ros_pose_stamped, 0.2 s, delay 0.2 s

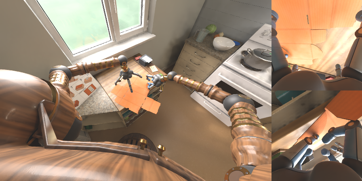R 724 66 28, 13 66 -74, 14 73 67, 16, tips 0 -1 179, 34 0 132, 0 34 132, -34 0 133. L 662 272 54, 7 -10 -99, -53 84 -12, 195, tips 0 137 159, 138 0 162, 0 -138 162, -136 0 163. Base. Camera 105 22 816, 52 16 -84, 30 -96 0
right_pose: {position: {x: 0.7241, y: 0.0658, z: 0.0282}, orientation: {x: 0.089, y: 0.929, z: 0.358, w: 0.034}}
right_gripper: {position: 0.0156}
right_thumb: {thumb_x: 0.0000, thumb_y: -0.0010, thumb_z: 0.1794}
right_index: {index_x: 0.0341, index_y: -0.0002, index_z: 0.1322}
right_middle: {middle_x: 0.0002, middle_y: 0.0342, middle_z: 0.1323}
right_ring: {ring_x: -0.0344, ring_y: 0.0004, ring_z: 0.1326}
left_pose: {position: {x: 0.6618, y: 0.2720, z: 0.0538}, orientation: {x: -0.279, y: 0.958, z: -0.059, w: 0.018}}
left_gripper: {position: 0.1954}
left_thumb: {thumb_x: 0.0000, thumb_y: 0.1371, thumb_z: 0.1590}
left_index: {index_x: 0.1379, index_y: -0.0002, index_z: 0.1617}
left_middle: {middle_x: -0.0001, middle_y: -0.1380, middle_z: 0.1618}
left_ring: {ring_x: -0.1363, ring_y: 0.0005, ring_z: 0.1625}
base: {forward: 0.0000, left: 0.0000, turn_left: 0.000}

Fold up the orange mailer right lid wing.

right_pose: {position: {x: 0.7244, y: 0.0658, z: 0.0276}, orientation: {x: 0.089, y: 0.929, z: 0.358, w: 0.034}}
right_gripper: {position: 0.0171}
right_thumb: {thumb_x: 0.0000, thumb_y: -0.0021, thumb_z: 0.1800}
right_index: {index_x: 0.0342, index_y: -0.0002, index_z: 0.1321}
right_middle: {middle_x: 0.0002, middle_y: 0.0343, middle_z: 0.1322}
right_ring: {ring_x: -0.0345, ring_y: 0.0005, ring_z: 0.1325}
left_pose: {position: {x: 0.6651, y: 0.2761, z: 0.0581}, orientation: {x: -0.270, y: 0.960, z: -0.068, w: 0.019}}
left_thumb: {thumb_x: 0.0000, thumb_y: 0.1366, thumb_z: 0.1595}
left_index: {index_x: 0.1381, index_y: -0.0001, index_z: 0.1615}
left_middle: {middle_x: 0.0002, middle_y: -0.1380, middle_z: 0.1615}
left_ring: {ring_x: -0.1385, ring_y: 0.0005, ring_z: 0.1611}
base: {forward: -0.0001, left: 0.0001, turn_left: 0.000}
